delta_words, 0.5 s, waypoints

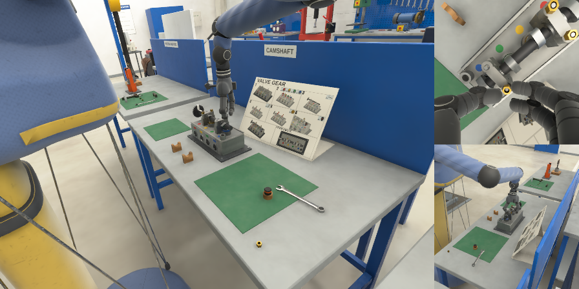R 8 388 984, 0 100 0, 23 0 97, 11, tips 0 -18 158, 15 16 160, -15 16 160. Camera 539, -5 47 88, 100 10 0

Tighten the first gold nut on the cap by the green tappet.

R left 1 away 6 ccw 56 open 1t500500500i500500500m500500500
